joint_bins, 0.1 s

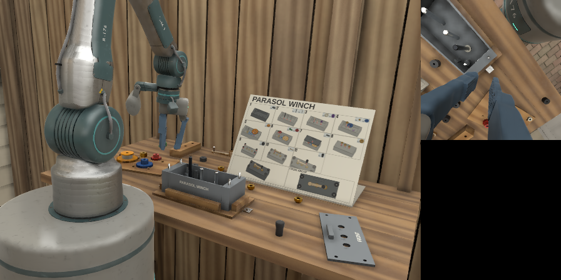R joints -18 6 136 5 40 -30, 348 116 137, -4 4 -100, -69 72 6, 26. Torso joints 169. Base. Camera -350 -740 465, 70 67 -27, 70 -72 4

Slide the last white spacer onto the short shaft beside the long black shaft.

116 133 126 133 124 138 75 128 128 128 128
